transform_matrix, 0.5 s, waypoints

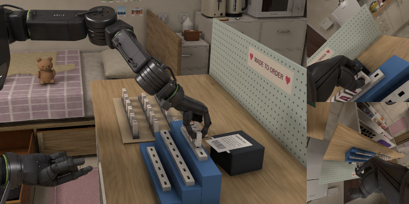R 453 -297 225, 94 22 25, 2 71 -71, 29, tips 12 11 104, 12 68 105, 5 37 62, -9 34 56, -18 33 50. L 675 22 145, 15 1 -99, -95 -29 -14, 10, tips 13 -26 104, 20 -49 105, 5 -48 105, -9 -36 47, -18 -35 43. Base. Camera 650 -930 627, -9 92 -38, 99 10 1
right matrix: 0.337 0.022 0.941 0.453 -0.673 0.705 0.225 -0.297 -0.659 -0.709 0.253 0.225; gripper: 0.029; thumb: 0.012 0.011 0.104; index: 0.012 0.068 0.105; middle: 0.005 0.037 0.062; ring: -0.009 0.034 0.056; little: -0.018 0.033 0.050
left matrix: 0.292 -0.945 0.145 0.675 -0.956 -0.293 0.014 0.022 0.029 -0.143 -0.989 0.145; gripper: 0.010; thumb: 0.013 -0.026 0.104; index: 0.020 -0.049 0.105; middle: 0.005 -0.048 0.105; ring: -0.009 -0.036 0.047; little: -0.018 -0.035 0.043
base: 0.000 0.000 0.000

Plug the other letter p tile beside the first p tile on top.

right matrix: 0.337 0.022 0.941 0.453 -0.673 0.705 0.225 -0.297 -0.659 -0.709 0.252 0.225; index: 0.013 0.068 0.105; ring: -0.009 0.034 0.055
left matrix: 0.293 -0.945 0.146 0.675 -0.956 -0.294 0.014 0.022 0.030 -0.144 -0.989 0.135; gripper: 0.000; thumb: 0.019 -0.066 0.081; index: 0.016 -0.030 0.095; middle: 0.004 -0.028 0.093; ring: -0.009 -0.035 0.047; little: -0.018 -0.035 0.044
